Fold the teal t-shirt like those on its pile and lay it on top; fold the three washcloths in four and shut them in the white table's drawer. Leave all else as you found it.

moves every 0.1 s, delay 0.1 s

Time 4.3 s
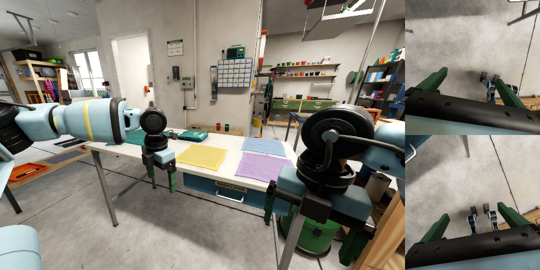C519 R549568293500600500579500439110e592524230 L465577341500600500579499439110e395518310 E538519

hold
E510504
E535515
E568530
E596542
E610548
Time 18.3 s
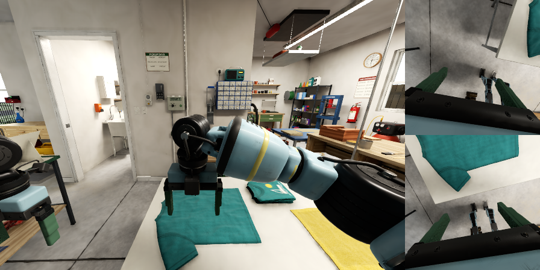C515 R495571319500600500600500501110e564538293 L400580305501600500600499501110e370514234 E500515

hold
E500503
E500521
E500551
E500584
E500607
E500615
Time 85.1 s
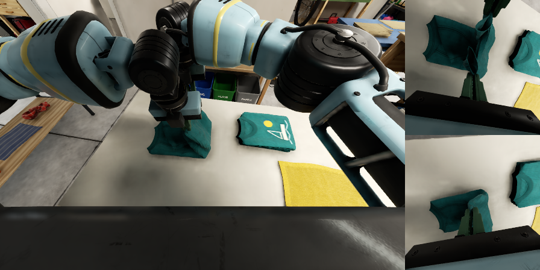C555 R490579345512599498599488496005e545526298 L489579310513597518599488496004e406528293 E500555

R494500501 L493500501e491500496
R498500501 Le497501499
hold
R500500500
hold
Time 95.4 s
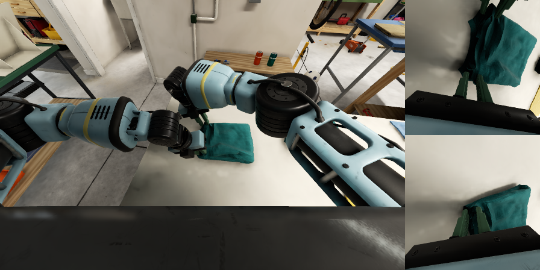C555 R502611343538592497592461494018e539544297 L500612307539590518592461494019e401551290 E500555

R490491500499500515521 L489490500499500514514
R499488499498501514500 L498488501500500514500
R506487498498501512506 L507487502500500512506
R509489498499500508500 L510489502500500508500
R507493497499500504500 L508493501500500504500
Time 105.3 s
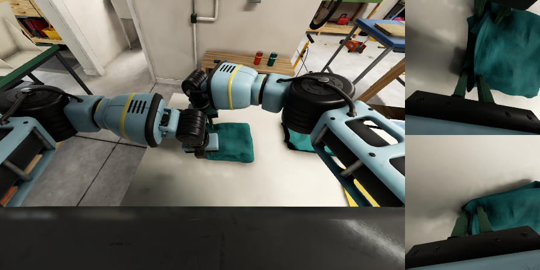C555 R507616340522597494597477494023e556545300 L506617308522596516598479494023e418550297 E500555

R503502500500500495500 L503502500499500495500
R503502500500500494495 L503502500499500494494
R503502500499500492500 L503502500500500492500
R502502500499500491496 L502502500500500491496
R502503500499500491500 L502503501499500490500
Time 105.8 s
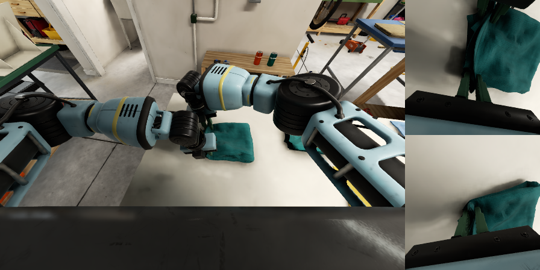C555 R508616340533594493594466494010e551545300 L507617308533593516594468494011e413552295 E500555

R503503500499500492500 L503503501499500490500e486507493
R503503500500500495497 L502503500499500494496
R502503500500500498497
L501504500
hold
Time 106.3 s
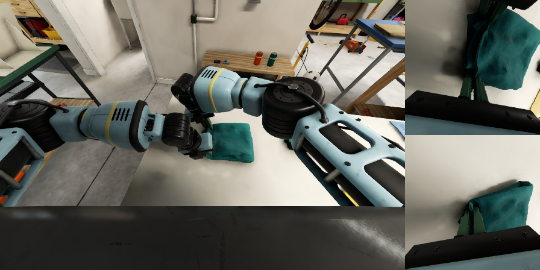C555 R509616340542591492590458494007e544546298 L508617308542589515591458494007e408555293 E500555

hold
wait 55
R502499500500499500500 L501499500499498500500
R502494500500497501500 L502493500500497501500
R503487500500497503500 L504485500500498502500
R504481499500498504500 L504479500500498504500
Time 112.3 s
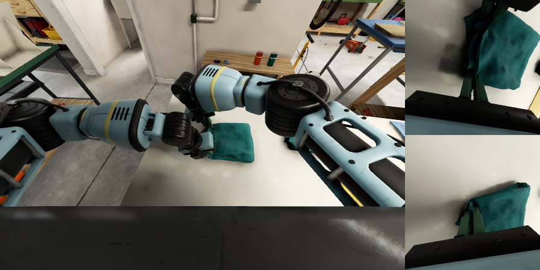C555 R509614340541591493591459497006e546545298 L508615308541590516591459496006e409554293 E500555

R505478499500500505500 L505477500500499505500
R505478500500500506500 L505478500501500506490
R504483501500500506500 L504483501500500506500
R503488500500500504500 L503489501500500505500
R502494500500500502500 L502494500
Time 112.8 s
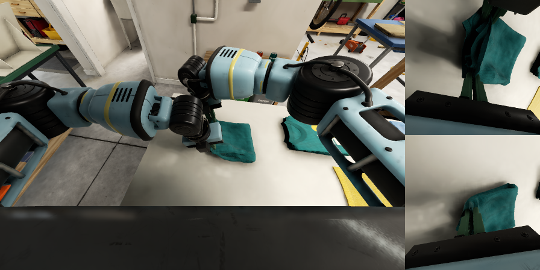C555 R511603340532595494595468497006e556538301 L511604308532593517595468497005e415546296 E500555

hold
hold
hold
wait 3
R502494500500500502500e505493500 L502495500500500502500e505492503
R505488500500500504500 L504488500500500504500e511486504
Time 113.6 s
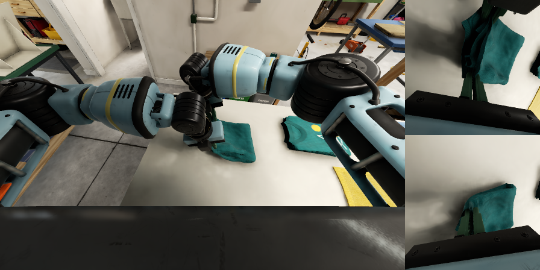C555 R512602340531595494595469497006e558537301 L511603308531594517595469497005e416545297 E500555

R507480500500501506500 L507479499500500506500e516481504
R508474500500501507500 L508473499500500507500e520478504
R507471500500500508500 L507471499500499508500e520475503
R505472499500499507500 L505472499500499508500
R503469500500500507500 L504469500500500507500
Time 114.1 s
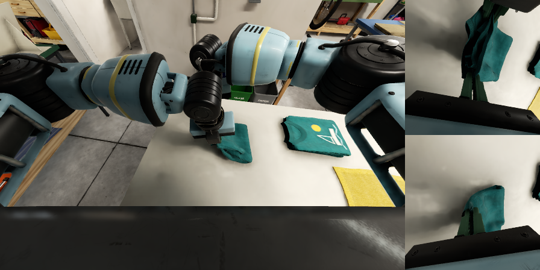C555 R515591340520598494598480497006e568530300 L514592308520596517598480497005e425535299 E500555

R502471500500500506500 L502470499500500506500
R501470501500500506500 L501469500500500506500
R499469501500500506500 L499470500500500506500
R497470501500500505500 L497470501500500505500
R494470501500500504500 L495470501500500505500
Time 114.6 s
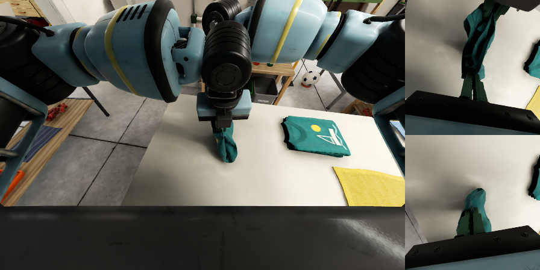C555 R516574340508600495600492497006e575523299 L515575308509598517600492497005e433524299 E500555

R492470502500500504500e498493500 L492470501500500505500e502478495
R491472502500500504500e494488498 L491472501500500504500e500486496
R492478501500500503500 L492477501500500503500e497487496
R493483501 L494484501e498487496
R497492501 L497491501501500501500
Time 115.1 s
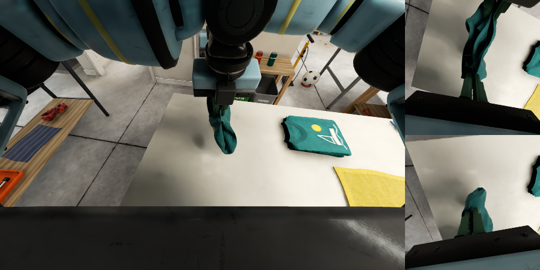C555 R512558340501600495600499497006e573516297 L511559308501599517600499497005e433514296 E500555

R499498501
hold
hold
hold
hold
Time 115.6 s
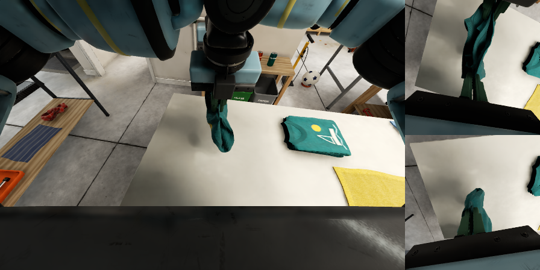C555 R511557341500600495600500497006e571515297 L511557308501598518600500497005e433512296 E500555

hold
hold
hold
hold
hold
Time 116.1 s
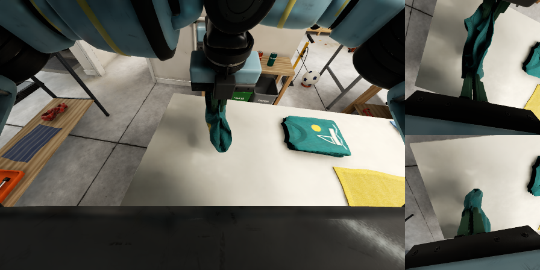C555 R511557341500600495600499497006e571515297 L511557308501598518600500497005e433512296 E500555

hold
hold
hold
hold
hold
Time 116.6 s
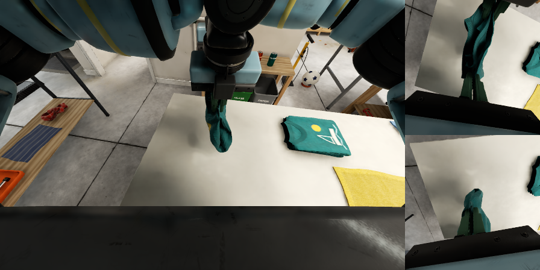C555 R511557341500600495600499497006e571515297 L511557308501598518600500497005e433512296 E500555

hold
hold
hold
hold
hold
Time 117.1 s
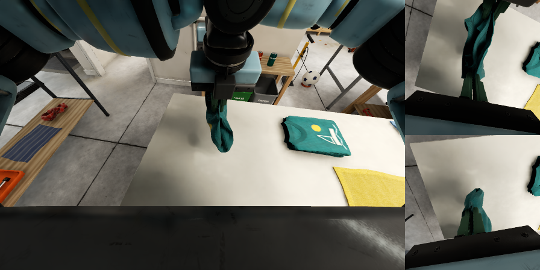C555 R511557341500600495600499497006e571515297 L511557308501598518600500497005e433512296 E500555

hold
R502499499499503501500 L497499500499503500500
R503499499499507501500 L495499501499507500500
R504498499499511500500 L492499501499510501500
R505498499499514500500 L490498502499513501500
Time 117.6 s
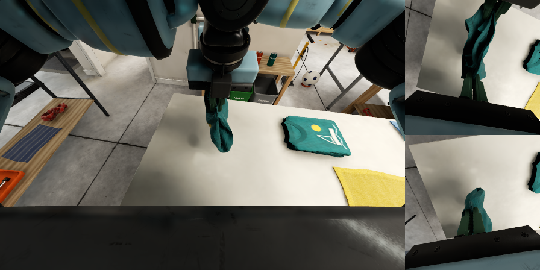C555 R512556340499600494600500492006e572515297 L509557308502599517600499492005e431513296 E500555

R506498499499515500500 L489498502499515501500
R506498499499515500500 L489499502499516501500
R506498498499515500500 L489499502499515500500
R505499498499515500500 L489499503499515500500
R505500498499515501500 L489500504499515501500
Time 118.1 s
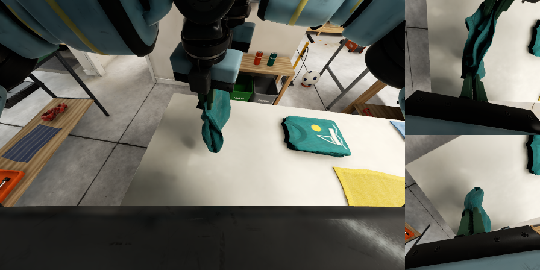C555 R515555340497600493594500465006e576514297 L504556310505599514594500465005e424515296 E500555

R505500497499516501500 L490500504499515501500
R505500496499516501500 L491500504499515501500
R505500496499515501500 L490500505499516501500
R504500495499515501500 L490500506498516501500
R504500495499515500500 L491500506499515501500e493503500
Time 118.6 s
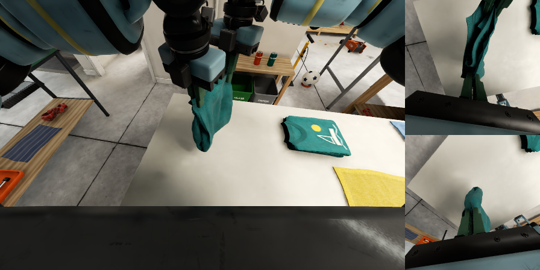C555 R517555338494599492581500442006e581514296 L499556312508599511582500442005e419519295 E500555

R503500494499515500500 L492500507499515501500e493502499
R503499494499515501500 L492500507499515501500e494502499
R503499494499515501500 L492501507499515501500
R503499494499515501500 L492500507500515501500
R502500493499515501500 L492500508500516501500
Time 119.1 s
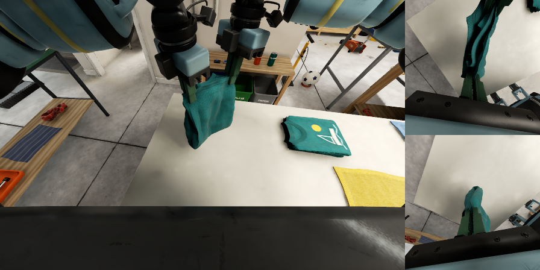C555 R519555335490599492559500419006e586514294 L493556316509599506559500419005e415520295 E500555

R501500493500515501500e510495495 L493500508499516501500
R501500493500515501500e509494495 L494500508499515502500
R501500493499515501500 L495500508500515502500
R500500492499515502500 L495500509500515501500
R499499492500515502500 L495500509500515501500
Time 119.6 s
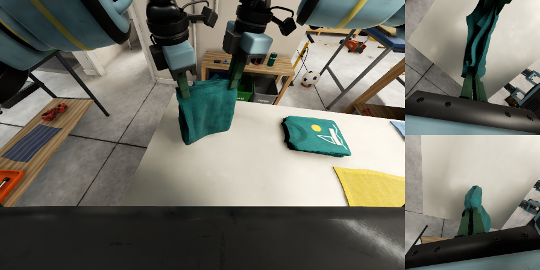C555 R520555331486599495533500406006e592512292 L490556320508600503533500406005e415522295 E500555

R499499492500515501500 L495500509500516501500
R499500492500516501500 L496500509500516501500
R499500492500516501500 L497500509500515501500e502497500
R499500492500515501500 L497500509500515502500e502493499
R498499492500515501500 L498499509500515502500e502489499
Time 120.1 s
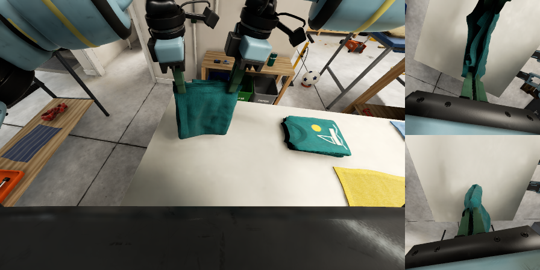C555 R520555326483598499504500400006e596510289 L487556325507600500504500400005e415523295 E500555

R496500492500515501500 L498500509500516501500e504492500
R496500492500515501500 L498500509500516501500
R495499492500515502500 L499500509500515501500
R495500492500515501500e501492496 L500501509501515502500
R495500493500515501500e499490496 L500500509501515501500
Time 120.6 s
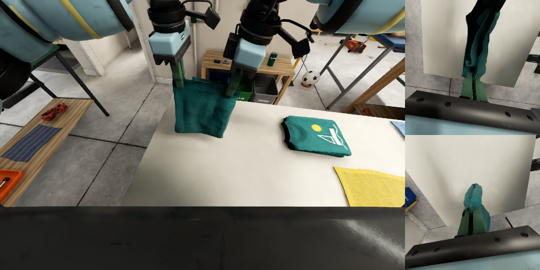C555 R518555322481598505475500403006e598508287 L486556330504600498475499403005e418520295 E500555

R495500493500515501500 L501500508501515501500
R494500493501515501500 L501500508501515501500
R493500493501516501500 L502500508501516501500
R493499493501516501500 L502500508501516501500
R492500493500515501500 L502500508501515502500
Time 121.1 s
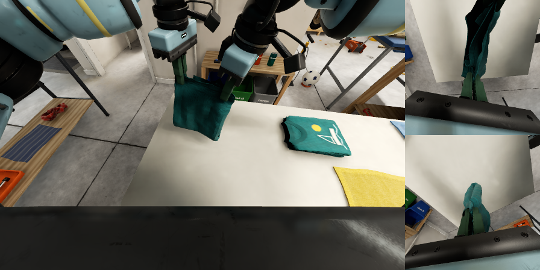C555 R514555318481598511448500414006e597503286 L487556335502600499448500414004e421521296 E500555

R492499494501515501500 L502500508500515501500
R492499495501515501500 L502500507500515501500
R492500494501515501500 L503500506501515501500
R491500494501515501500 L504499506502516501500
R490499495501515501500 L504499506501516501500e507496500
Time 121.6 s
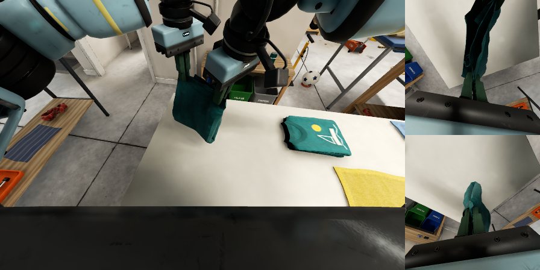C555 R510555315484597518426500433006e594499285 L488556339500600500426500433004e426521297 E500555

R490500496501515500500 L505500506501515501500
R491500496501515500500 L505500505501515500500
R490500496501515501500e485488497 L505501504501515500500
R490499497501516501500 L505500504502515500500
R490499498501516500500 L505499504502515500500
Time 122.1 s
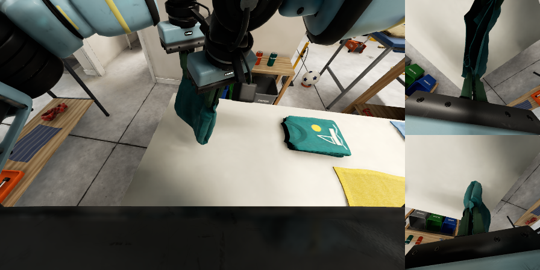C555 R505555312488596524410500457006e586493284 L491556342499600502410500457004e430520298 E500555

R489500498501515500500 L505499504501515501500
R489500498501515500500e483498503 L505500503501515501500
R490500499501514500500e485503506 L506500502501515500500
R491500499501511500500e487502504 L505500501501512500500
R493500500501508500500 L504500501501509500500
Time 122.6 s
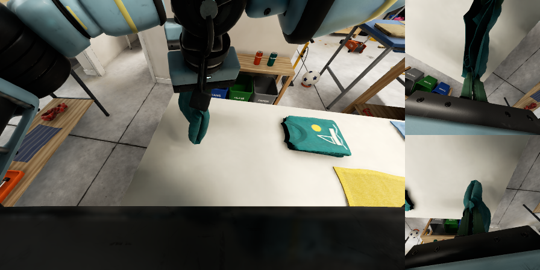C555 R499555311496596528401500484006e577491285 L494556343499600504401500484004e433521298 E500555

R497499500501505500500
hold
hold
hold
hold
hold
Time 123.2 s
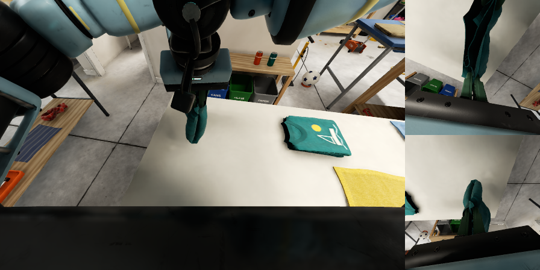C555 R497555311498596529400500492006e574490285 L495556344500600505400500492004e433520298 E500555

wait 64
B500498499
B501495496
B502490492
R501500500 B503485488
B504481485
